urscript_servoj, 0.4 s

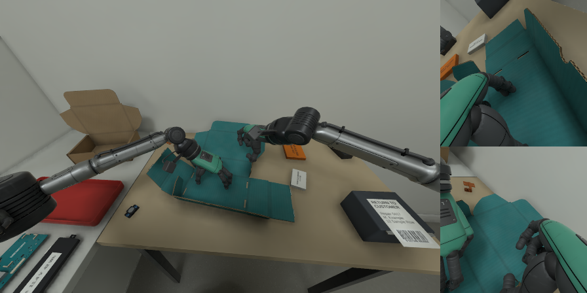R joints 83 44 -74 110 56 -54 45, 554 -17 123, 8 24 -97, 87 45 19, 25, tips 17 19 106, 16 74 108, 6 43 74, -10 40 66, -21 40 60. L joints 72 46 -70 97 98 -65 -50, 492 87 16, 1 -1 -100, 1 100 -1, 90, tips 15 5 124, 24 -99 126, 8 -100 124, -9 -41 65, -21 -39 58. Torso joints 195. Base. Head 7 29. Camera 170 11 452, 77 11 -63, 12 -99 -2
servoj([1.4543, 0.7659, -1.2867, 1.9208, 0.9839, -0.9492, 0.7813]) # right
rq_move(189) # right
set_thumb([0.017, 0.019, 0.106]) # right
set_index([0.016, 0.074, 0.108]) # right
set_middle([0.006, 0.043, 0.074]) # right
set_ring([-0.010, 0.040, 0.066]) # right
set_little([-0.021, 0.040, 0.060]) # right
servoj([1.2634, 0.8070, -1.2188, 1.6859, 1.7162, -1.1313, -0.8696]) # left
rq_move(17) # left
set_thumb([0.015, 0.005, 0.124]) # left
set_index([0.024, -0.099, 0.126]) # left
set_middle([0.008, -0.100, 0.124]) # left
set_ring([-0.009, -0.041, 0.065]) # left
set_little([-0.021, -0.039, 0.058]) # left
set_torso([0.195])
set_base([0.000, 0.000, 0.0000])
set_head([0.1217, 0.4975])

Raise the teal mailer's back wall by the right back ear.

servoj([1.4185, 0.7347, -1.2369, 1.9263, 0.9306, -1.0491, 1.0939]) # right
rq_move(188) # right
set_thumb([0.016, 0.019, 0.107]) # right
set_ring([-0.010, 0.041, 0.065]) # right
set_little([-0.022, 0.040, 0.059]) # right
servoj([1.2605, 0.7971, -1.2334, 1.6674, 1.6975, -1.1324, -0.8651]) # left
rq_move(20) # left
set_index([0.023, -0.098, 0.126]) # left
set_middle([0.006, -0.099, 0.125]) # left
set_little([-0.021, -0.039, 0.059]) # left
set_base([0.000, 0.000, -0.0004])
